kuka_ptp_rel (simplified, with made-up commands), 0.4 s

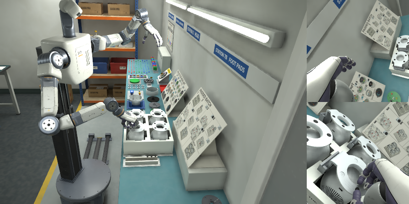R joints 15 37 -36 116 29 -64 17, 486 -142 162, 5 2 -100, 87 49 5, 4, tips 17 33 106, 18 61 108, 6 43 73, -10 41 65, -22 39 59. L joints 80 72 -38 111 92 -95 15, 470 343 572, 0 0 -100, -93 38 0, 96, tips 15 21 118, 21 -114 119, 4 -115 121, -13 -115 117, -28 -113 96. Torso joints 862. Base. Camera 858 -1173 929, -20 86 -47, 97 24 4

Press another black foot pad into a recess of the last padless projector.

R: PTP_REL {A1 2.32, A2 0.71, A3 0.00, A4 1.38, A5 3.42, A6 -6.30, A7 0.42}
R: GRIP(4.6)
R: SET_middle({middle_x 0.2, middle_y -0.2, middle_z 1.3})
R: SET_ring({ring_x 0.0, ring_y -1.0, ring_z 0.2})
R: SET_little({little_x 0.9, little_y 0.0, little_z 0.1})
